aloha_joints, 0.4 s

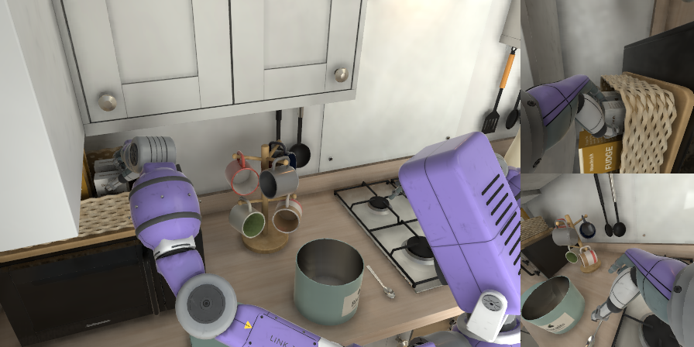R joints 107 67 -58 106 109 -57 42, 516 -154 220, -15 72 -68, 98 20 -1, 59, tips 15 -4 124, 15 98 126, 6 43 74, -10 40 66. L joints 147 57 -83 55 67 -65 -43, 640 558 376, 34 69 -64, -92 40 -7, 29, tips 15 -16 125, 15 -77 125, 6 -44 74, -10 -40 66. Torso joints 399. Camera -214 497 877, 81 -27 -53, -32 -95 0
[2.565, 0.992, -1.446, 0.968, 1.165, -1.128, -0.751, 0.30, 0.015, -0.016, 0.125, 0.015, -0.077, 0.125, 0.006, -0.044, 0.074, -0.010, -0.040, 0.066, 1.860, 1.164, -1.006, 1.857, 1.897, -0.999, 0.729, 0.62, 0.015, -0.004, 0.124, 0.015, 0.098, 0.126, 0.006, 0.043, 0.074, -0.010, 0.040, 0.066, 0.399]

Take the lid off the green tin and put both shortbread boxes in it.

[2.564, 0.995, -1.446, 0.974, 1.163, -1.128, -0.748, 0.25, 0.015, -0.022, 0.125, 0.015, -0.072, 0.125, 0.006, -0.044, 0.074, -0.010, -0.040, 0.066, 1.860, 1.164, -1.006, 1.857, 1.897, -0.999, 0.729, 0.62, 0.015, -0.004, 0.125, 0.015, 0.097, 0.126, 0.006, 0.043, 0.074, -0.010, 0.040, 0.066, 0.399]
